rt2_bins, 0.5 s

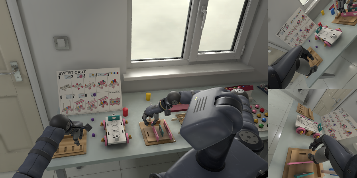R 532 -142 100, 2 2 -100, 70 71 3, 15, tips 15 32 124, 24 62 125, 7 62 126, -10 40 66, -21 39 60. L 541 260 162, 0 0 -100, -82 57 0, 11, tips 15 -28 124, 16 -66 125, 6 -43 74, -10 -41 66, -21 -39 60. Base. Camera -158 381 868, 73 -43 -53, -50 -87 2

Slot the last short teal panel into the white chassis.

0 128 79 114 125 131 196 215 128 128 128 128 128 128 128 128 128 128 128 128 128 128 128 128 128 128 128 128 128 226 128 128 128 128 128 128 128 128 128 128 128 128 128 128 128 128 128 128
